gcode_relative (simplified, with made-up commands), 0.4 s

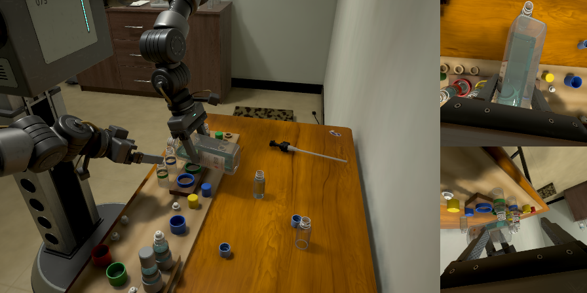R 387 -129 123, 33 75 -57, -91 41 0, 110. L 517 -61 100, 33 -3 -95, -10 -100 0, 59. Base. Camera 794 -728 590, -26 79 -55, 95 31 -2

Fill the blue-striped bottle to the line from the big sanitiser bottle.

T2 G91 G1 X-1.0 Y-0.3 Z-1.3 A-0.1 B-2.5 C0.1 S53.0
